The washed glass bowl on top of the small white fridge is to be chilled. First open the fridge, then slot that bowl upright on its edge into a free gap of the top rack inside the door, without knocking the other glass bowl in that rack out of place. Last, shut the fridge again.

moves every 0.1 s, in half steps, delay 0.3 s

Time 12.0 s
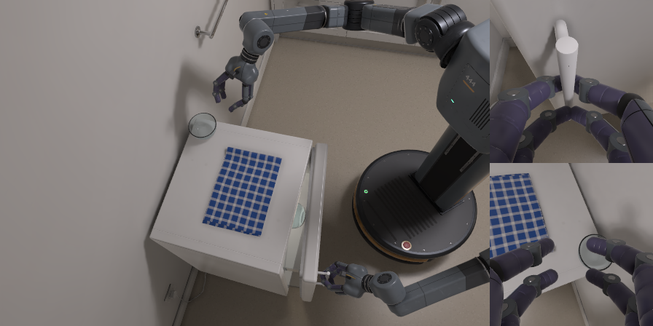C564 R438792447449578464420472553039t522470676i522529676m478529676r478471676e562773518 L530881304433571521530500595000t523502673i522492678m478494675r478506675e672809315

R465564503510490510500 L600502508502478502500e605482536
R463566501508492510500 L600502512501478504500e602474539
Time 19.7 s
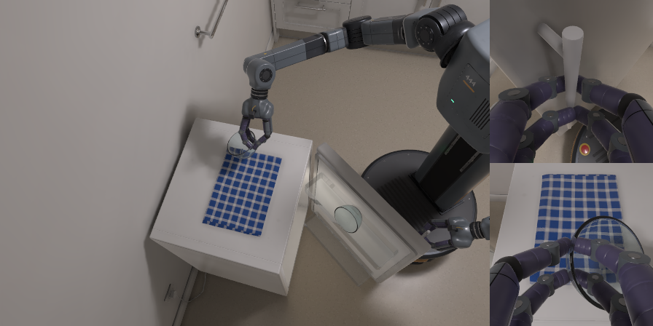C564 R467813412487577438403502523000t522493675i522510675m478507675r478490675e563786508 L615881338424565505506500600000t522506675i522495675m478498672r478509677e732760306

R573496421496482481500e484516466
R573498421498482481500e484516460
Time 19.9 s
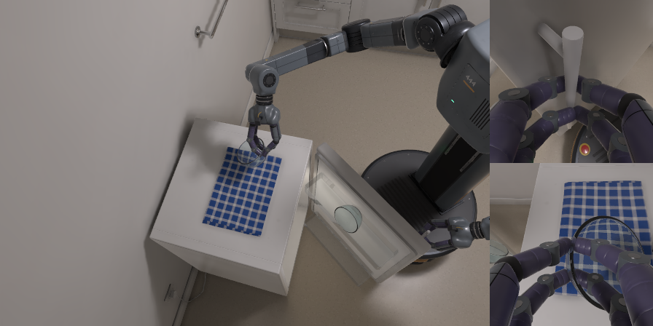C564 R475813403496576435402510517000t522493675i522510675m478507675r478490675e562787505 L615881338424565505506500600000t522505675i522495675m478498672r478509677e732760306

R575500423502482482500e482514458
R575502421503480484500e481514453
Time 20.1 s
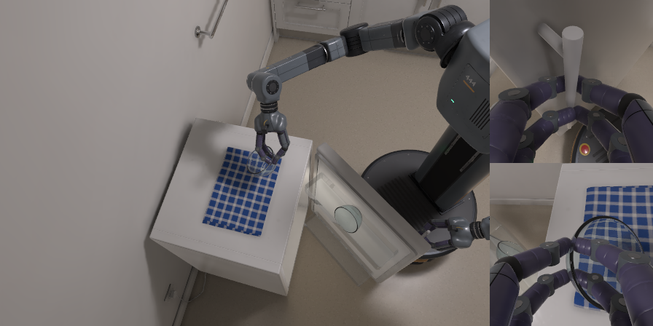C564 R484812395506575434402517510000t522493675i522510675m478507675r478490675e560789501 L615881338424565505506500600000t522505675i522496675m478498672r478509677e732760306

R575506421505480485500e478514449
R573508421508482483500e479514443
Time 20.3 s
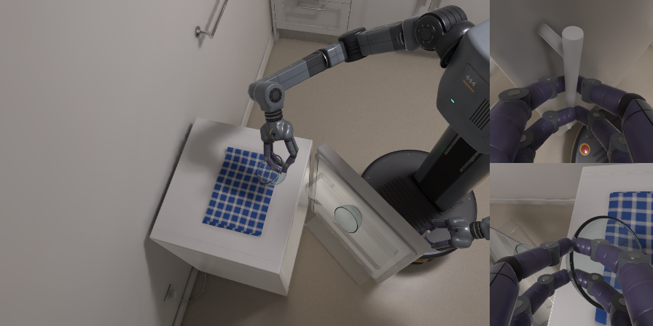C564 R492812386516575436403524504000t522493675i522510675m478507675r478490675e559791497 L615881338424565505506500600000t522505675i522495675m478498672r478509677e732760306

R573510423509482484500e480514439
R575512423511482486500e481512435
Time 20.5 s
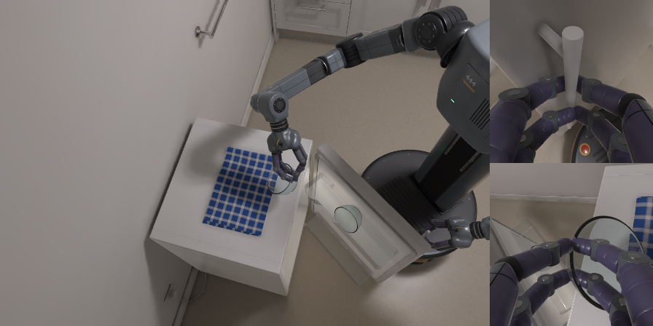C564 R501813378525575439404529497000t522493675i522510675m478507675r478490675e556792491 L615881338424565505506500600000t522506675i522495675m478498672r478509677e732760306

R577514424513482486500e481510431
R577516424515482485500e483506425
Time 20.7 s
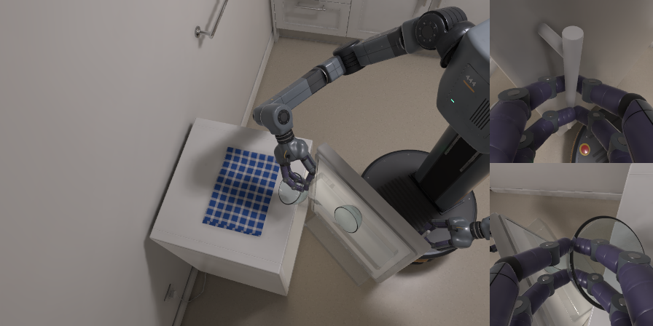C564 R509814369534575443407535492000t522493675i522510675m478507675r478490675e554793484 L615881338424565505506500600000t522505675i522496675m478498672r478510677e732760306

R574522425517484485500e484504419
R576526426519484486500e489502416
